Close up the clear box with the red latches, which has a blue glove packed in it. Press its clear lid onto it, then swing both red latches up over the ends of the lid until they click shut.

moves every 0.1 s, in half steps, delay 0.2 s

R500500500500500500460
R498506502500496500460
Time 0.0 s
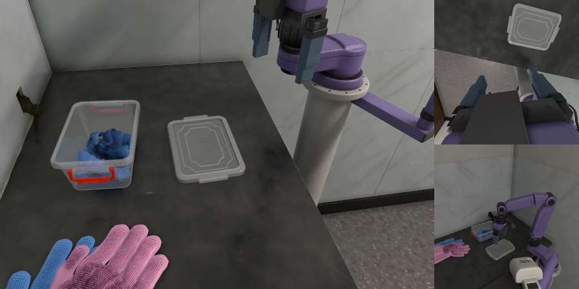C541 R527559374500600500444500583094e550492436

R494518508500488500460
R491532514500480500500
R487544519500472500500
R485552521500466500460
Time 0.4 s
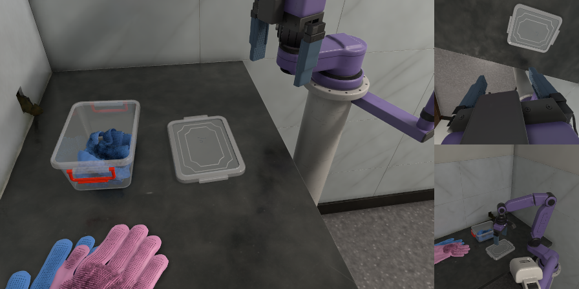C541 R526563375500600500437500578070e550492437

R483554521500464500468
R483554523500464500500
R485552523500464500500
R485552521500464500500
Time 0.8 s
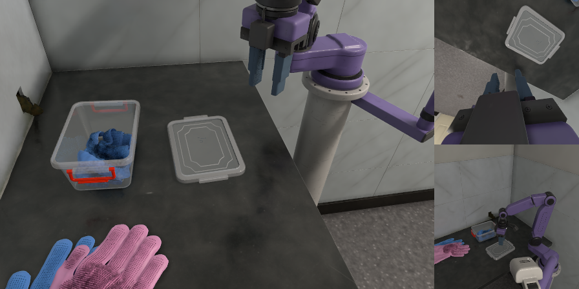C541 R522576381500600500417500556022e548491437

R483552521500464500500
R483552523500464500500
R483554523500466500500
R485554523500466500500
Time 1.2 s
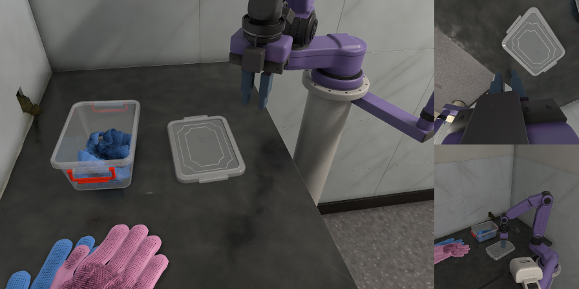C541 R519587385500600500406500534022e545491434

R485552523500464502500
R483552521500464502500e467506482
R483552521500464500500e461510482
R485552523500466500500e465514482
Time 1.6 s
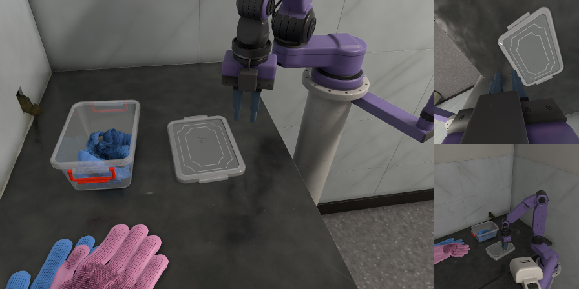C541 R515600390500600500400500505022e539492429

R485550521498466500500e467518482
R487542517500472500500e471518485
R491530512500480500500
R494516508500488500500
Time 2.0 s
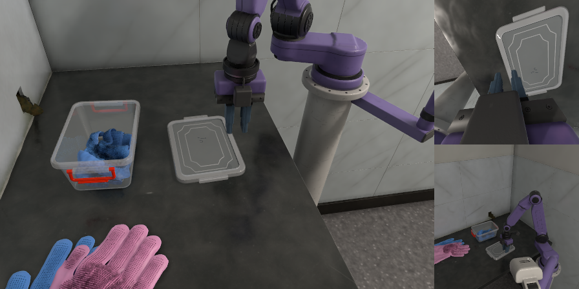C541 R512610395500600500402500482022e532495425

hold
hold
R500500500
R500506500
R500512500
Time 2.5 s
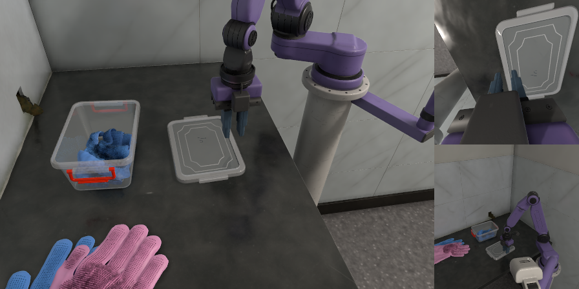C541 R512612395500600500402500478022e531496424

R500520500
R500524500
R500520502
R500514500500500500478
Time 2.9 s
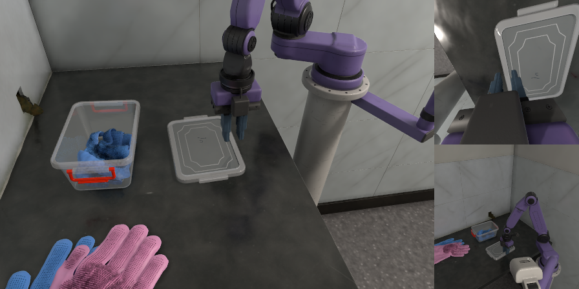C541 R512616395500600500402500478022e528498420

R500508500
R500504500
hold
hold
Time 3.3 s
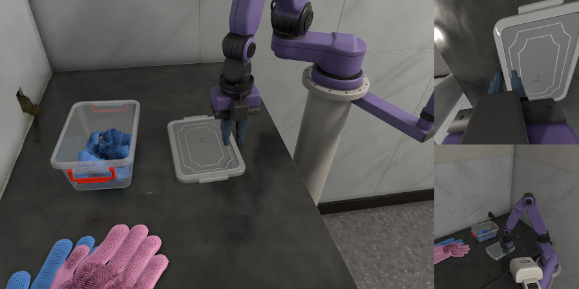C541 R512617395500600500402500479014e527499419

hold
hold
hold
hold
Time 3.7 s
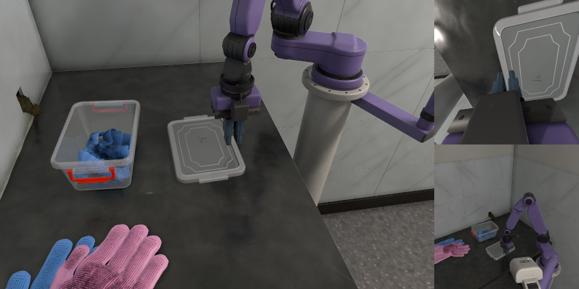C541 R512617395500600500402500479011e527499419

R498494498500500500500
R492482498
R486460497500502500500
R480442495498504502500
R476428491498504502500
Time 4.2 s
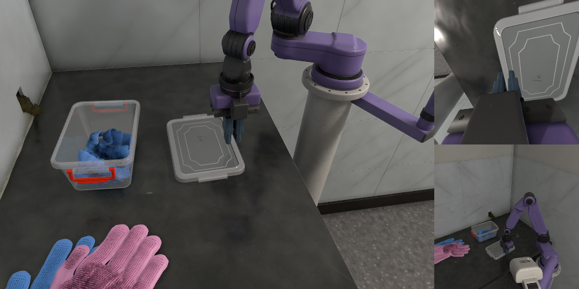C541 R511614395500600500402500479011e529497422

R474422493500504502500
R470424491500504502500
R463432490498504502500
R449450486498504500500
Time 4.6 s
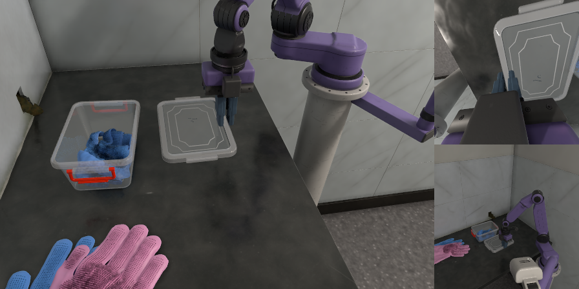C541 R505598394499600499402498482011e535493433

R437468483500504502500
R425488478500504502500
R415502474498504502500
R409508474498504502500
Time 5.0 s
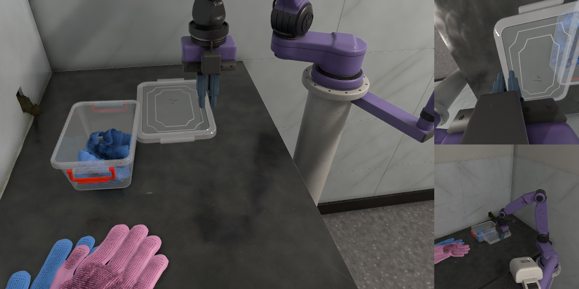C541 R491589389498600498401498485011e531494431

R409508476498504504500
R413508476498504504500
R419506478498504502500
R439506483
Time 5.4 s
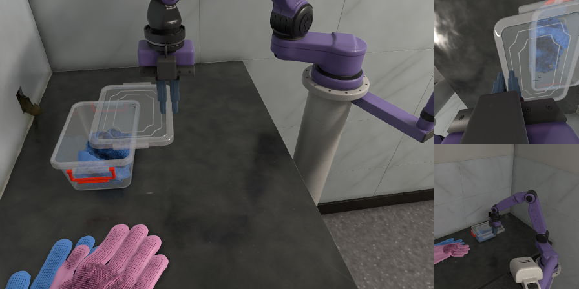C541 R474590385497600498401496488011e519500423

R461504490498502502500
R484500495
hold
R500500500
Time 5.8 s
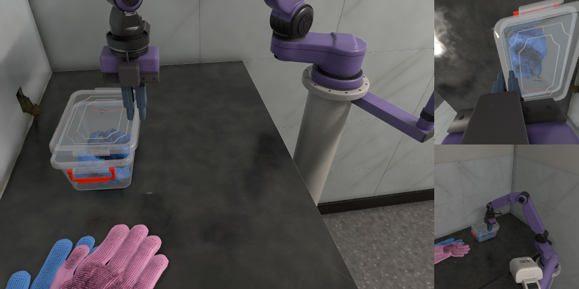C541 R462591382496600497401496490011e512503419

hold
R500502500
R500508500
R500516500502500500500
R500518500
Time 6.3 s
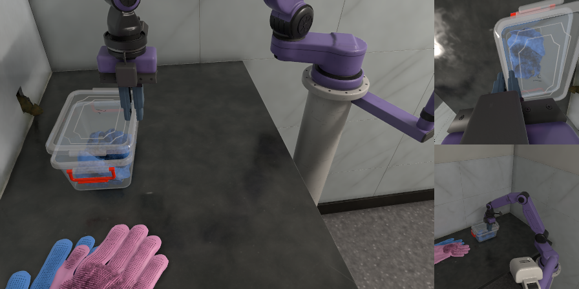C541 R462592382496600496401495490011e512504419

R500514500
R498508498
R496504496
R496500494
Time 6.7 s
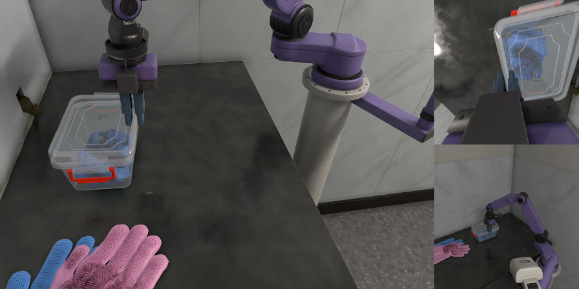C541 R462595382496600497401496490011e511505418

R496500494502500498500
R498502496
R498504498504500496500
R498504500504500496500
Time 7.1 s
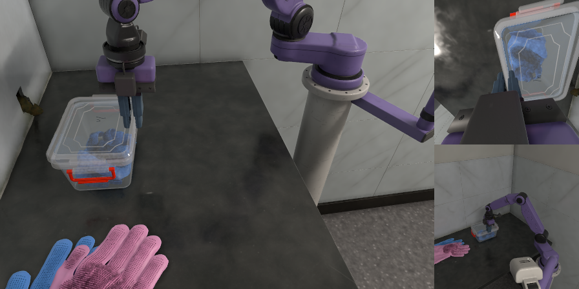C541 R461595380497600498401497490011e510506417

R500504500502500496500
R500504500502500498500
hold
hold
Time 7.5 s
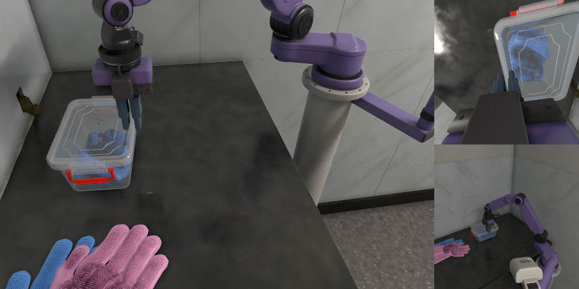C541 R461596380500600500400500490011e509507416

R500502500500500500510
R500500500500500500515
hold
hold
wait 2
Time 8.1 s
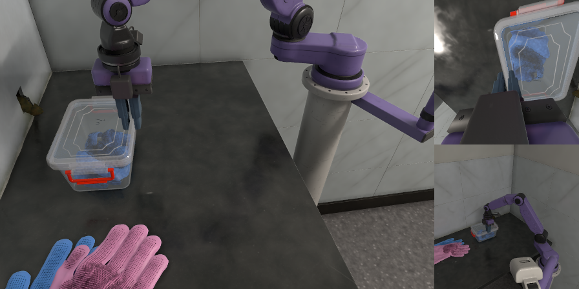C541 R461596380500600500400500490026e509507416

R500490500
R498482500502502500524
R486482499500510500500e494506504
R472488497500520500500
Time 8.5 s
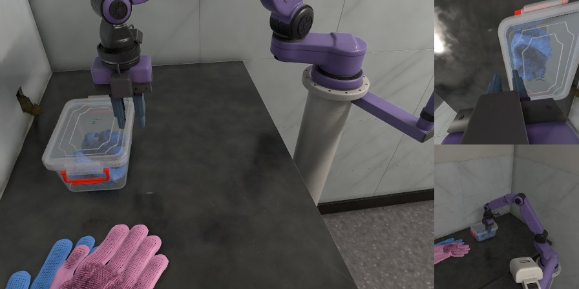C541 R460594380500600500400500491050e509506416

R464494498500526500500
R460496494500530500500
R458500496500530500500
R460504496500530500500
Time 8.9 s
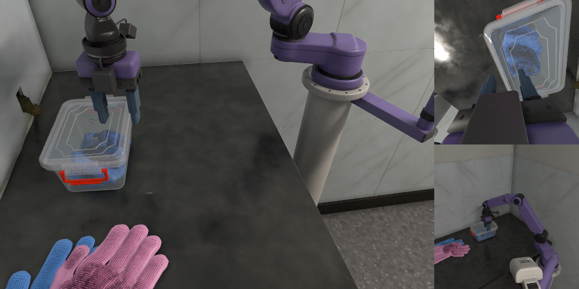C541 R453592379500600500400500509050e505510415

R462508496500528500500
R468512496500524500500
R480518499500514502500
R492524500
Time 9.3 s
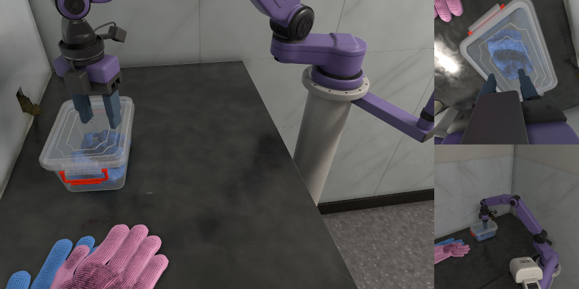C541 R445593378500600501404500530050e499515412

R500526498
R500534498
R500542498
R500550498
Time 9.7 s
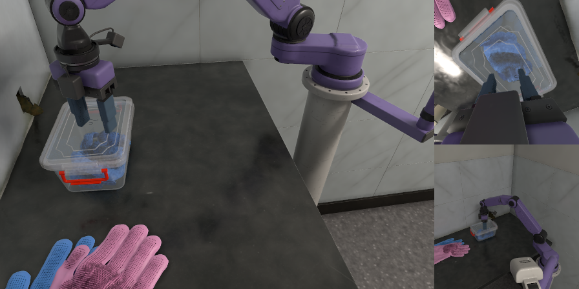C541 R444595379501600500405501532050e498516412

hold
R500550498
hold
hold
